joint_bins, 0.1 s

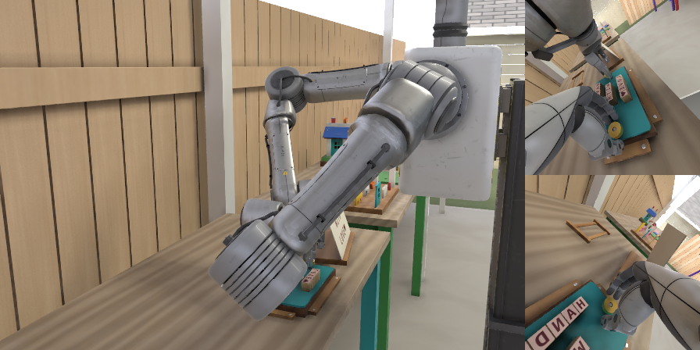R joints 90 15 -121 109 -103 82 9, 380 -108 43, 0 0 -100, 29 -96 0, 38, tips 14 23 134, 26 77 135, 7 78 136, -11 44 71. L joints 27 55 -70 135 39 -50 5, 379 103 44, 0 0 -100, -21 98 0, 38, tips 14 -24 134, 26 -78 136, 6 -78 135, -11 -43 71. Torso joints 839. Base. Camera -23 1091 543, 40 -89 -21, -91 -41 -1

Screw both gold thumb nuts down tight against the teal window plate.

128 128 128 128 128 128 128 86 128 130 128 127 126 128 128 126 128 128 128 128 128 128 128 128 128 128 128 89 128 128 128 128 130 128 128 130 128 128 128 128 128 128 128 128
